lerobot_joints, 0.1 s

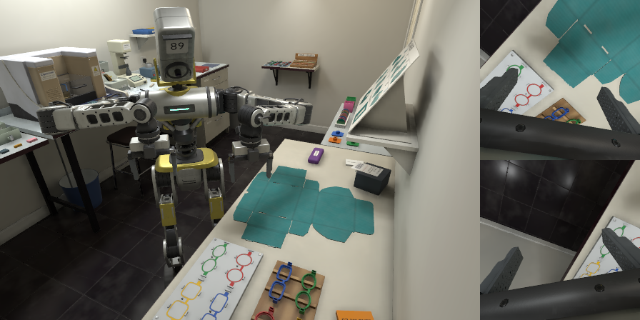R joints 103 32 -87 107 -76 96 -104, 394 -91 256, 0 0 -100, 0 100 0, 110. L joints 88 49 -75 106 93 -103 57, 428 212 226, 0 0 -100, 0 100 0, 110. Torso joints 464. Base. Camera 1225 33 736, -86 16 -48, 19 98 -2
{"right_j1.pos": 103.2, "right_j2.pos": 32.1, "right_j3.pos": -86.9, "right_j4.pos": 107.0, "right_j5.pos": -76.2, "right_j6.pos": 96.3, "right_j7.pos": -103.9, "right_grip.pos": 100, "left_j1.pos": 88.3, "left_j2.pos": 49.5, "left_j3.pos": -75.0, "left_j4.pos": 106.2, "left_j5.pos": 92.8, "left_j6.pos": -103.4, "left_j7.pos": 56.9, "left_grip.pos": 100, "t1.pos": 464.1, "forward.pos": 0.0, "left.pos": 0.0, "turn_left.pos": 0.0}

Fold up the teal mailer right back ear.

{"right_j1.pos": 103.3, "right_j2.pos": 32.1, "right_j3.pos": -86.9, "right_j4.pos": 107.1, "right_j5.pos": -76.2, "right_j6.pos": 96.2, "right_j7.pos": -103.9, "right_grip.pos": 100, "left_j1.pos": 88.2, "left_j2.pos": 49.5, "left_j3.pos": -75.0, "left_j4.pos": 106.2, "left_j5.pos": 92.8, "left_j6.pos": -103.4, "left_j7.pos": 56.9, "left_grip.pos": 100, "t1.pos": 464.1, "forward.pos": 0.0, "left.pos": 0.0, "turn_left.pos": 5.9}
